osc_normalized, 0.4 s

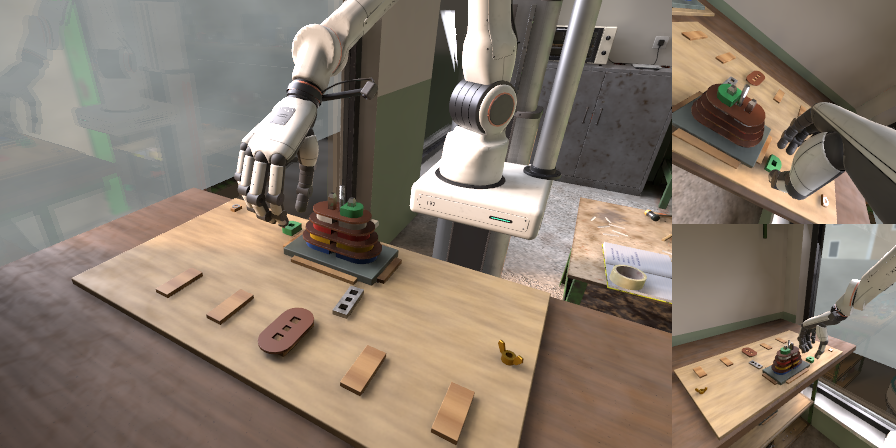R 525 -219 59, 0 0 -100, 100 -4 0, 42, tips 21 35 176, 30 98 178, 6 98 178, -18 99 173, -39 102 155. Base. Camera 1054 184 380, -77 -44 -47, -51 86 1

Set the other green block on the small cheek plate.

[0.009, -0.001, -0.002, 0.000, 0.000, 0.000, 0.37, 0.000, 0.000, 0.000, 0.000, 0.000, 0.000, 0.000, 0.000, 0.000, 0.000, 0.000, 0.000, 0.000, 0.000, 0.000, 0.000, 0.000, 0.000]
